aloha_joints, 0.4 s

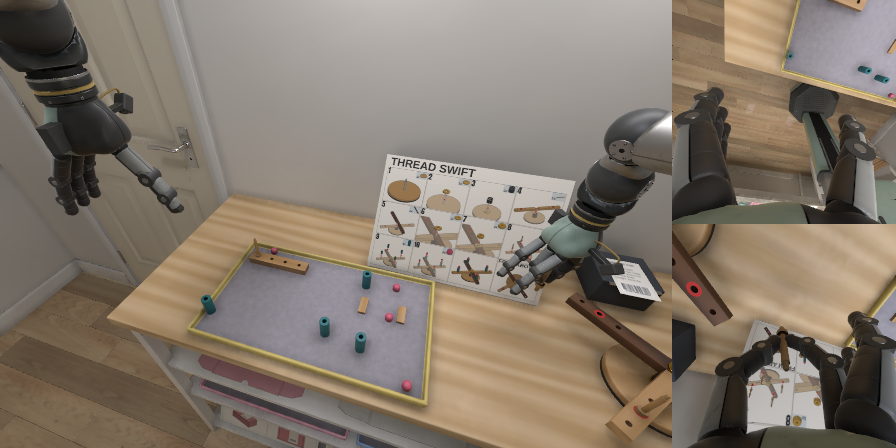R joints 118 45 -128 82 -74 25 20, 589 -367 140, -1 5 -100, -25 97 5, 2, tips 0 -11 144, 23 77 145, 0 8 146, -23 79 145. L joints -15 143 25 102 -76 49 -142, 471 367 354, 0 0 -100, 0 -100 0, 126, tips 0 76 145, 23 -74 147, 0 -74 147, -23 -74 147. Torso joints 726. Base. Camera 140 11 613, 77 9 -64, 12 -99 0
[-0.260, 2.502, 0.434, 1.788, -1.324, 0.861, -2.470, 1.00, 0.000, 0.076, 0.145, 0.023, -0.074, 0.147, 0.000, -0.074, 0.147, -0.023, -0.074, 0.147, 2.065, 0.779, -2.231, 1.435, -1.296, 0.428, 0.346, 0.01, 0.000, -0.011, 0.144, 0.023, 0.077, 0.145, 0.000, 0.008, 0.146, -0.023, 0.079, 0.145, 0.726, 0.000, 0.000, 0.000]

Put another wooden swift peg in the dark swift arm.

[-0.260, 2.502, 0.434, 1.788, -1.324, 0.861, -2.470, 1.00, 0.000, 0.076, 0.145, 0.023, -0.074, 0.147, 0.000, -0.074, 0.147, -0.023, -0.074, 0.147, 2.084, 0.875, -2.281, 1.377, -1.317, 0.429, 0.183, 0.00, 0.000, 0.003, 0.137, 0.023, 0.078, 0.145, 0.000, -0.015, 0.133, -0.023, 0.079, 0.145, 0.726, 0.000, 0.000, -0.001]
